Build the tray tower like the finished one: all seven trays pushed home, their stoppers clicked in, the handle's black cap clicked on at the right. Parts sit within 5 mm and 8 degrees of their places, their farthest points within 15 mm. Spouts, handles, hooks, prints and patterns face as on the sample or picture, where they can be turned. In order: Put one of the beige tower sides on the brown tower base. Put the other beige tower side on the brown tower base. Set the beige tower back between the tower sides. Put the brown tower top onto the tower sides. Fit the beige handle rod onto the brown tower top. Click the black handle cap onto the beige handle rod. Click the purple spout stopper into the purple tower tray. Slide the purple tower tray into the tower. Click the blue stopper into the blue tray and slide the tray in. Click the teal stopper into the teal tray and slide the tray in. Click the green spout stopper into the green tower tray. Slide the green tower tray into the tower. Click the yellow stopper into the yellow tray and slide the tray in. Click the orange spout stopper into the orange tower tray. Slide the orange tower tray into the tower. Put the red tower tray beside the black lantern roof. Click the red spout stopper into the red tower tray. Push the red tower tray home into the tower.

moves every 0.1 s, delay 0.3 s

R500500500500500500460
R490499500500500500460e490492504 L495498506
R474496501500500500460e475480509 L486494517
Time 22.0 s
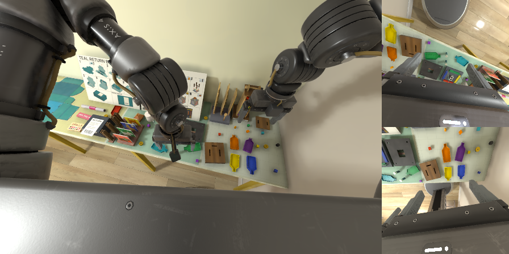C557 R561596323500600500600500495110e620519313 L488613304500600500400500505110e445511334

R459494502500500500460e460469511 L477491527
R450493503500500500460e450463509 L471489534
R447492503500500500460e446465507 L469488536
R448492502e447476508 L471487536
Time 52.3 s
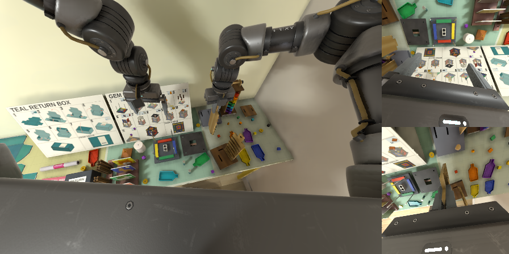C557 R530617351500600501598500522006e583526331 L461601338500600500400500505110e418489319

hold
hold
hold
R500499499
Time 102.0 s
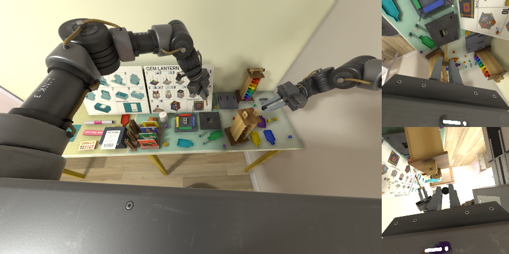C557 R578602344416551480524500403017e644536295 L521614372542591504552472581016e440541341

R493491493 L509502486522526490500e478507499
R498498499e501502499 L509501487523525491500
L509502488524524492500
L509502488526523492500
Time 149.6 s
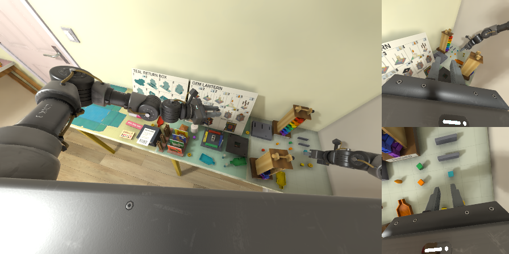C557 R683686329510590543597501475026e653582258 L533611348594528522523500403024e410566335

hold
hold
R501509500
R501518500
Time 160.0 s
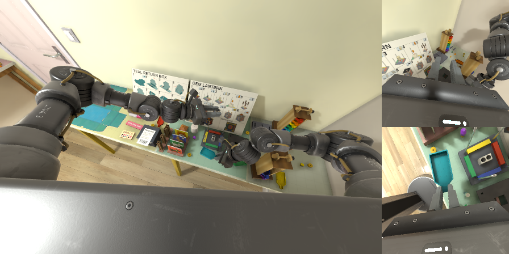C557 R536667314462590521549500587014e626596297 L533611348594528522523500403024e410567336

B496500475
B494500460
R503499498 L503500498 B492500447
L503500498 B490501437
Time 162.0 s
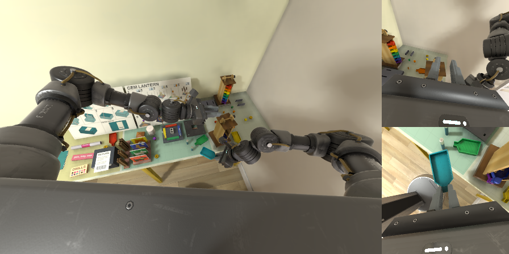C557 R536668314462590521549500587014e626596297 L533611348594528522523500403024e410567335

R536506513500521500500
R540507514500526501500
R541507515501529501500
R540507515501528500500
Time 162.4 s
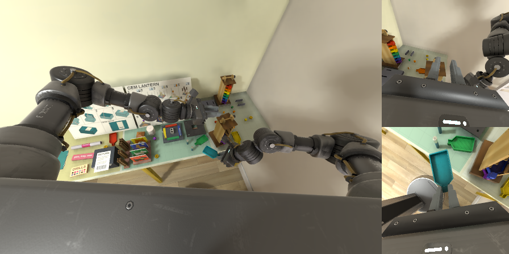C557 R543669316466590526560500580014e632595291 L533611348594528522523500403024e410567335

R535506512500522500500
R529505510500516500500
R516502506500509500500e505495496
R506501502e502497501
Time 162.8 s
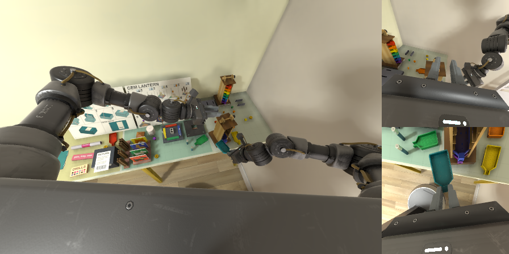C557 R558671322476590537584500554014e637594284 L533611348594528522523500403024e410567336

hold
hold
R500499500
hold
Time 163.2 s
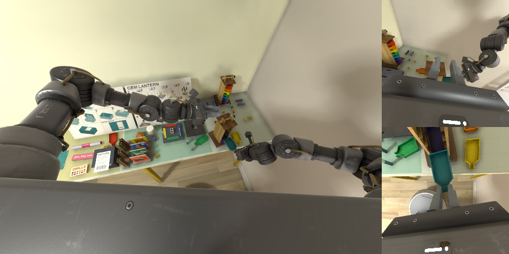C557 R566673325482590540592500540014e640592281 L533611348594528522523500403024e410567336

R498500503501500500500
R495500509
R493500513501500500500
R493499514
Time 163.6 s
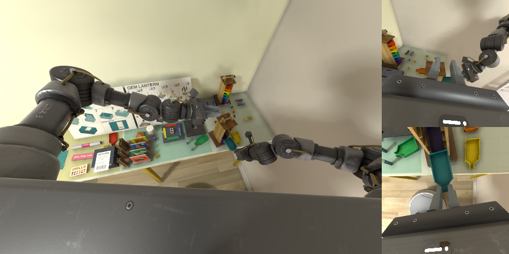C557 R566672325482590540592500540014e640592281 L533611348594528522523500403024e410566336

R493500514
R493500516
R492500520
R490500523
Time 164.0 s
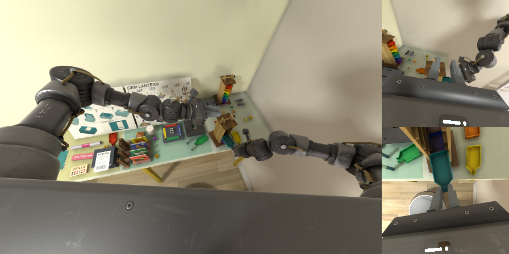C557 R563672330482589541592500540014e638593284 L533611348594528522523500403024e410566335

R489500523
R490500521
R493501517
R495501512
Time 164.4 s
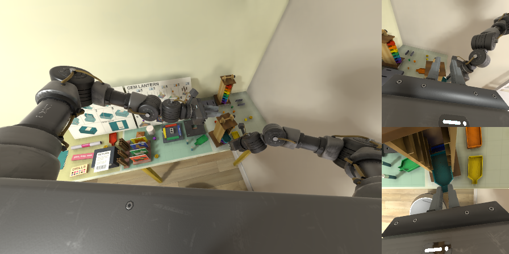C557 R560673339482589541592500540014e633594290 L533611348594528522523500403024e410566336

R497500507
hold
R499499501500500500512
hold
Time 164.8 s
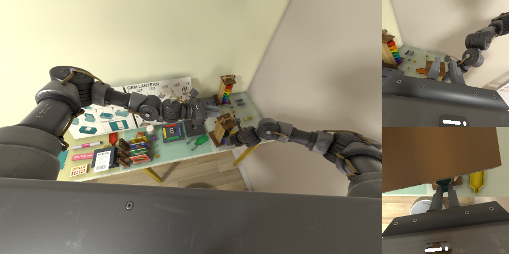C557 R557673345482589541592500540014e628595295 L533611348594528522523500403024e410566336

R500500500
hold
hold
hold
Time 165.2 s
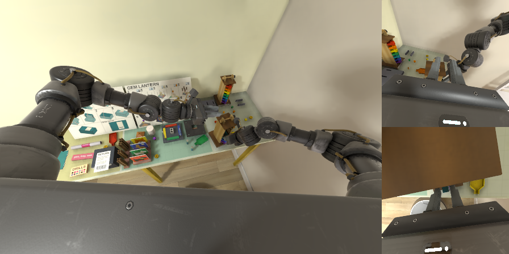C557 R556673346482589541592500540026e628595296 L533611348594528522523500403024e410566336

R504498490e507495496 L484503507
R508494481 L467506515
R507480481 L455507520
R504466487 L451507520
R502454495 L448508522e464493484
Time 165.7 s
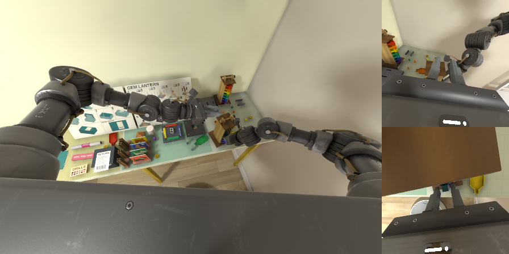C557 R558673343482589541592500540026e630593293 L529612350593528522523500403024e404566333

R500450500 L449509524e468493484
R500447503 L450509524e471495484
R499446503e497456527 L450510524e473497485
R499447502e496443527 L450509522e477498486
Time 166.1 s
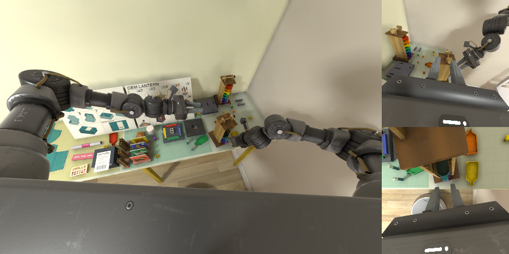C557 R560660339482589541592500540026e633587295 L511615358594528522523500403024e393565329

R499447501e496433525 L450508522
R499454501e496437518 L456507519
R499463501e496448509 L465506516
R500479501e497469504 L481504509e494501495
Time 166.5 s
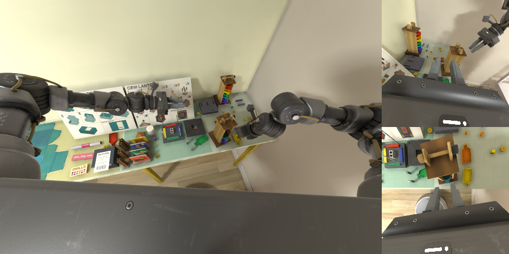C557 R559638339482589541591500540026e632569305 L489619367594528522523500403024e381563322

R501493501 L495502503
hold
L501497501
hold
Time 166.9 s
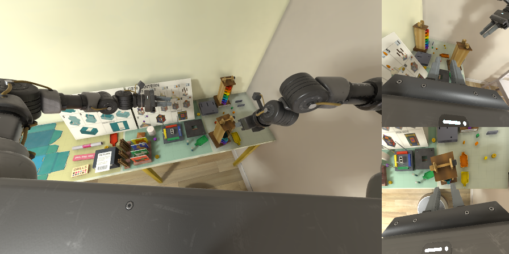C557 R559624340482589541592500540026e631549310 L475622374594527522523500403024e377564318

hold
B503500504
B510500516
B520501533
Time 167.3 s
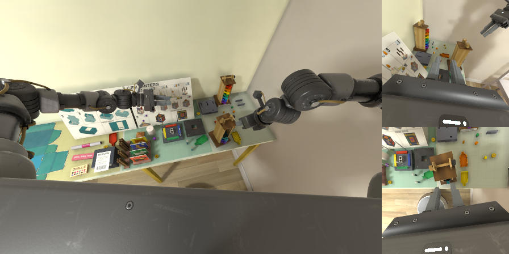C557 R559623340482589541592500540026e631548310 L474622374594528522523500403024e376563318

R498501503 L498502503 B529501550
R496502505 B535502560
L496502504 B539502566
B539502565
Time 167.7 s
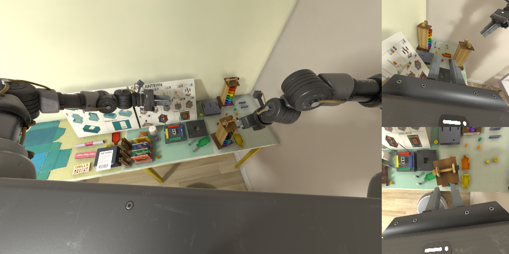C557 R559622341482589541592500540026e630548312 L474621375593528522523500403024e375563320

B535502559
B529502549
B521501535
B511501517
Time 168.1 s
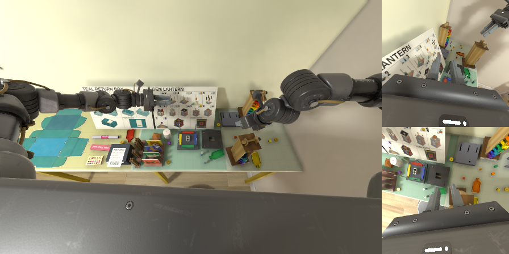C557 R559623340482590541592500540026e631548310 L474622374594528522523499403024e376563317

R502499497 L503499497
R503498496
hold
hold
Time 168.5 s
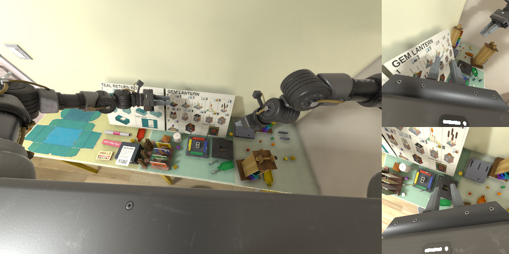C557 R559623340482590541592500540026e631548310 L474622374594528522523499403024e377563317

L499501502
hold
hold
hold
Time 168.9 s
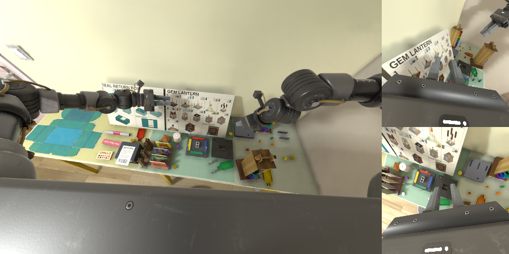C557 R559623340482589541592500540026e630548311 L474621374594528522523500403024e376563318

R503501499 B500500500
R513510502
R525520506499500499500
R535527507498500499500
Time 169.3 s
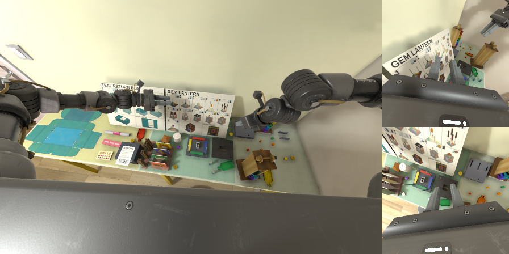C557 R559623340482589541592500540026e631548310 L475622374594528522523500403024e376563318

R540530508497500499500
R542532507497500499500
R542532507497500499500
R541532508497501499500
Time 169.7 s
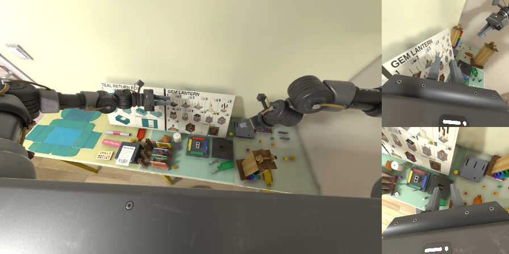C557 R568630342483590539592499540026e639554302 L475622374594528522523500403024e377563318

R541532509497501499500e510507482
R541532508497500498500
R542531508497500498500
R542531508496500498500
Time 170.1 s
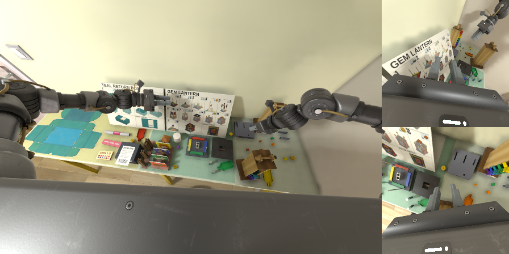C557 R586644345485592535592500540026e646561290 L475621374594528522523500403024e376563318

R541531508496500498500
R540532508497501499500
R541532508497501499500
R542532508497500498500
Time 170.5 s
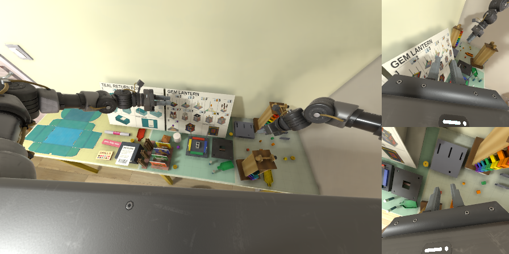C557 R604657349487595530592500540026e648564286 L475621374594528522523500403024e376563318

R541531508497500498500e490511512
R540531508497501498500
R540530509498501498500
R536528507
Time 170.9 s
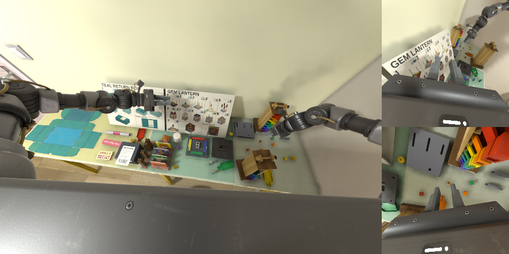C557 R624673353489596524592500539026e645570289 L475621374594528522523500403024e376563318

R529522506499500499500
R517512503
hold
hold
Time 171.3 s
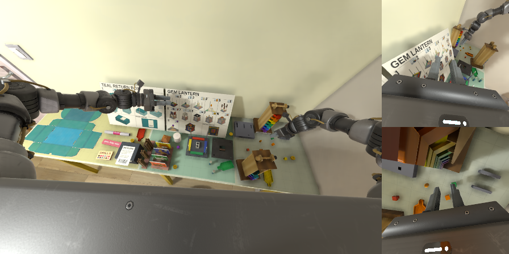C557 R638684356490597522592500539026e640576293 L475621374594528522523500403024e376563318

hold
R500509500500502499500
R499519500500503500500
R499520500500502500500
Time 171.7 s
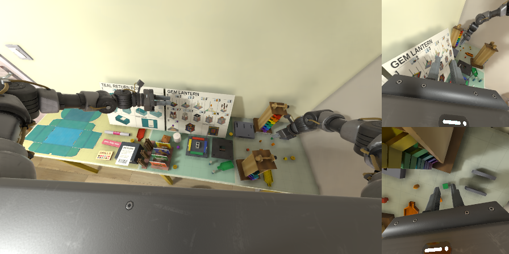C557 R642687357491597521592500539026e637579295 L475621374594528522523500403024e376563318

R500513500
R500507500
hold
hold
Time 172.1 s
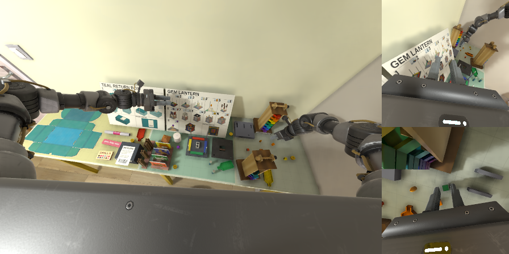C557 R642693357492597521593500537026e634584296 L475621374594528522523500403024e376563318

R500499500500500500474
R500500500
R500500500
hold
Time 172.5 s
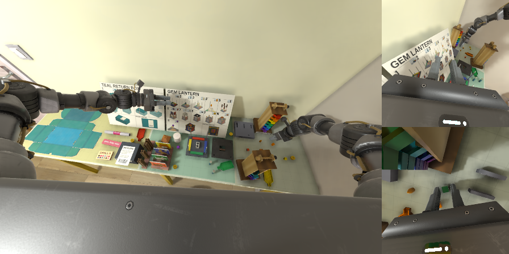C557 R642695357492597521593500536026e633585297 L475621374594528522523500403024e376563318

hold
hold
R496489499499499499500
R490479497499496499500
R476475492499488497500
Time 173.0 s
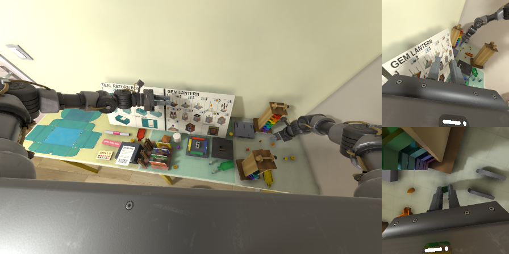C557 R642695357492597521593500536014e633585297 L475621374594528522523500403024e376563318

R462477487499479496500e514474497
R453477486498473494500e508475502
R452478485497471494500e503480506
R452479485497469494500e499483509
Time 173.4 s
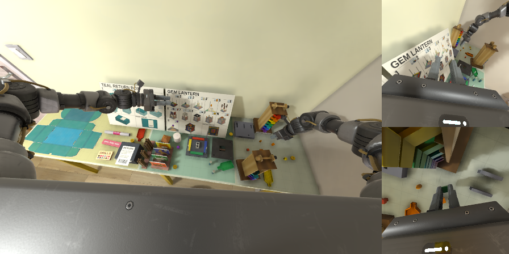C557 R635687355493598519588497548014e639576294 L474621374594528522523500403024e376563318

R453480486496467494500
R455480486496466495500
R456481487496466495500
R457481487496466496500
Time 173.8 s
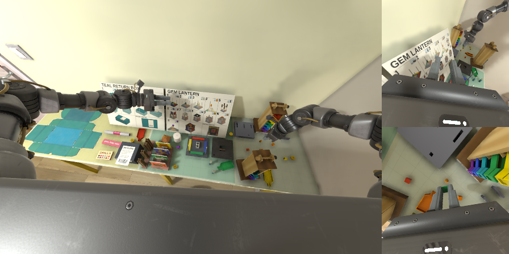C557 R615678348495599513559492580014e639568298 L475622374594528522523500403024e376563318

R458482488496466497500
R459482487496466497500e479486524
R460483487495466497500
R460482488495466498500
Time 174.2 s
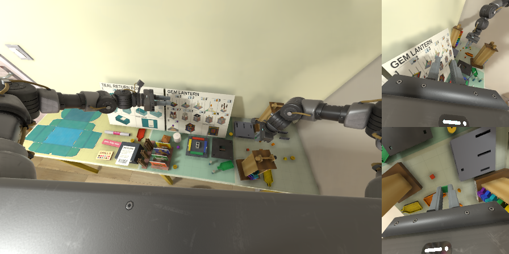C557 R599671343497600507518494598014e635564304 L475622374594528522523500403024e376563318

R460483488495466499500
R460483488495466500500
R460484486495467500500e468487523
R459490483494466501500
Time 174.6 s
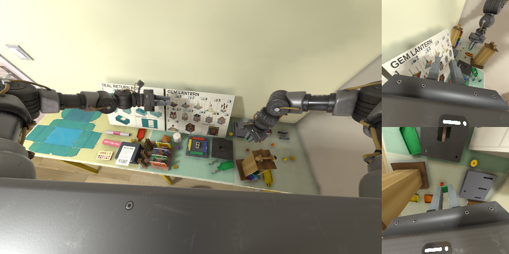C557 R581663338499600500468500595014e626559314 L475622374594528522523500403024e376564318

R460500480494466501500
R465514476494466502500
R472527473494467503500
R479537472494468503500
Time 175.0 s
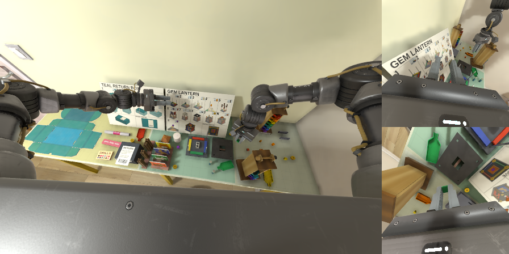C557 R564657332501600492426506567014e612554323 L475621374594528522523500403024e376563318

R484542472495468504500
R485544472495470505500e475531501
R485543473495472504500e477536497
R487537476496478503500e484539492
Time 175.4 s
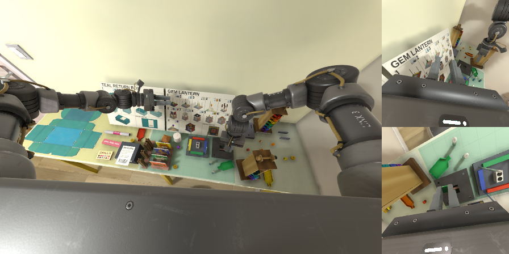C557 R551669319505599484402507517014e596567329 L475621374594528522523500403024e376563318

R490530480497484503500
R495517489498491502500
R498506496
hold
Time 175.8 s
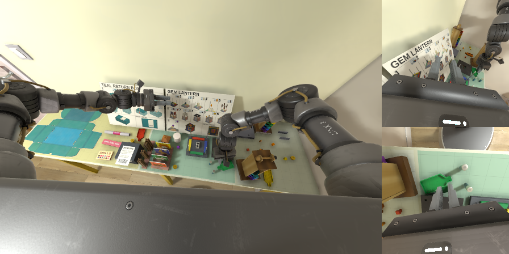C557 R546685310506598479402502482014e589579327 L475622374594528522523500403024e376563318

hold
R500503501
R500506501501500500500
R500509500
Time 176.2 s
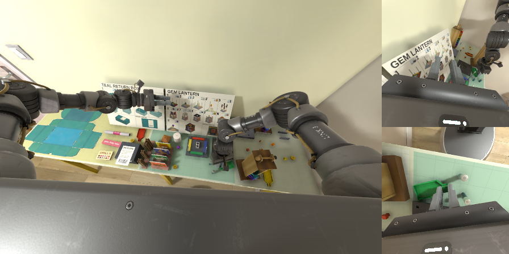C557 R544689307506597478403500474014e587583326 L475622374594528522523500403024e376563318

R500509500
hold
hold
R500500499
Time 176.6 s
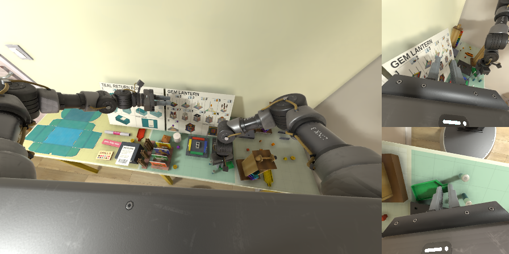C557 R544692307506597478403501474014e586585325 L475622374594528522523500403024e376563318

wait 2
R500500500
R500502500
R500504500
R500506500
R500507500
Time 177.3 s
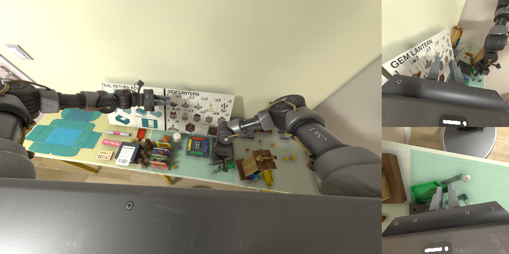C557 R544693307506598479403500475014e586586325 L475622374594528522523500403024e376563318

R500510500
R500513500
R500513500
hold
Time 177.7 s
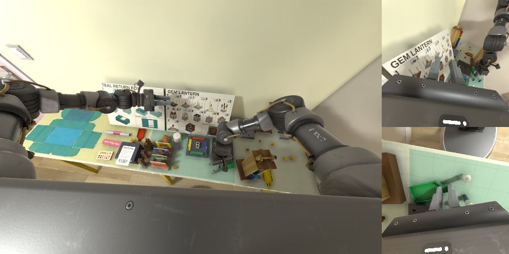C557 R544694307506597478403501474014e586586325 L475621374594528522523500403024e376563318

hold
R500505500
R500498499
R500497497
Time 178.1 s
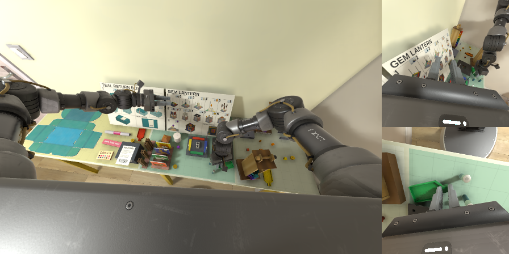C557 R544694308507597478403501474014e585587326 L475622374594528522523500403024e377564319

R500495496
R499488496500497500500
R500479498500493500500
R504477496500484500500
